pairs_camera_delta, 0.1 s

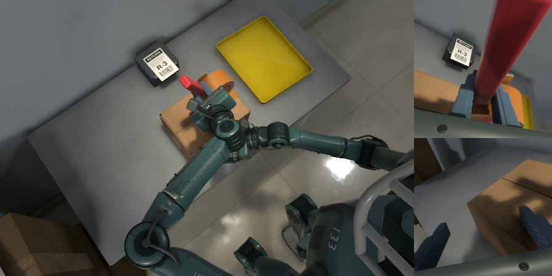R 16 22 1087, -91 15 39, -3 -95 30, 96. L -20 -131 952, -36 -61 71, 74 -65 -18, 22. Base. Camera 1906, -1 -32 -95

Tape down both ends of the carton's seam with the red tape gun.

R: position x=+1 y=+8 z=+22 rotation rx=-0.6 ry=+1.0 rz=-0.4 | L: position x=-44 y=+36 z=+5 rotation rx=+1.1 ry=+3.1 rz=-1.4 grip=-22
